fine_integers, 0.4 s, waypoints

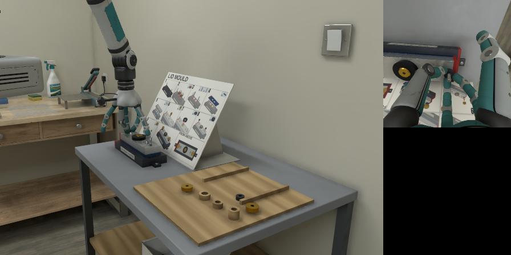R 606 29 74, 1 -2 -100, 97 23 0, 16, tips 0 -13 146, 89 -29 145, 12 16 146, -9 13 146, -89 -29 145. Base. Camera -347 -787 413, 84 48 -26, 50 -87 1
60571,2912,7439,19406,24468,-169,1644,0,-1288,14616,8888,-2871,14477,1193,1632,14583,-892,1274,14625,-8877,-2861,14505,0,0,0

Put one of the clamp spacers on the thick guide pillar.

60615,2924,8206,19406,24468,-169,1946,0,-1487,14595,8898,-2866,14469,1245,1839,14536,-992,1274,14625,-8890,-2853,14497,1,4,1
